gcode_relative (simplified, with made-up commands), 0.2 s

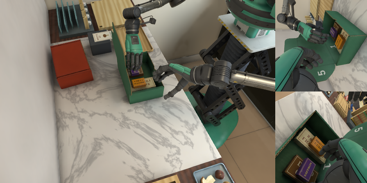R 549 -33 90, 18 -1 -98, 0 100 -1, 67, tips 15 6 125, 21 88 125, 4 87 125, -13 88 121, -27 90 109. L 511 224 187, 71 -3 -71, 2 100 -1, 68, tips 15 -5 125, 21 -88 125, 4 -88 125, -13 -89 122, -28 -90 109. Base. Camera 743 661 779, -18 -59 -79, -96 29 0

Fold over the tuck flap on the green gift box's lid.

T1 G91 G1 X1.1 Y0.1 Z38.2 A-0.3 B-4.7 C-0.5 S66.7
T1 M100 (middle) 0.0 1.0 -0.4
T1 M100 (little) 0.0 1.0 0.0
T2 G91 G1 X0.0 Y0.0 Z0.0 A0.0 B0.0 C0.0 S67.3
